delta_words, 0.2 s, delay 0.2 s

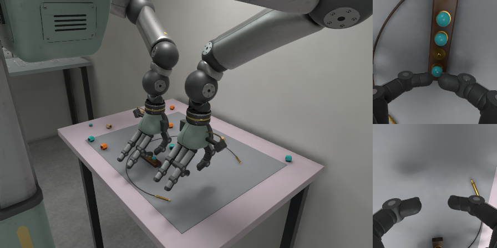R 25 422 589, -5 100 -5, -74 -7 -67, 29, tips 0 -25 129, 23 103 129, 0 22 131, -23 100 131. L -96 455 723, -6 100 -5, 74 8 67, 5, tips 0 13 129, 23 -102 129, 0 -10 131, -23 -101 131. Base. Camera 487, 1 43 90, 100 -2 0

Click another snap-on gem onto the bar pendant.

R right 0 tipaway 0 open 1t500501501i500500500m500500500r500503497 L down 5 close 5t500494500i500501501m500505500r500498498 B500500500
